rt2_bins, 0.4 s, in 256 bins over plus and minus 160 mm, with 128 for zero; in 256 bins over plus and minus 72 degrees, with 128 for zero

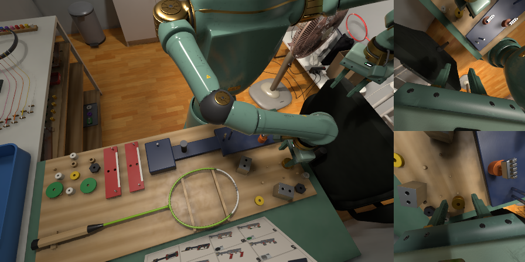R 502 70 83, -1 -1 -100, -99 16 1, 56. L 403 218 302, 0 1 -100, -87 -50 -1, 42. Base. Camera 658 -339 733, -46 16 -87, 28 96 3

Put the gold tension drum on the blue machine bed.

0 136 148 107 128 128 126 125 128 128 128 128 128 128 157 128 128 128
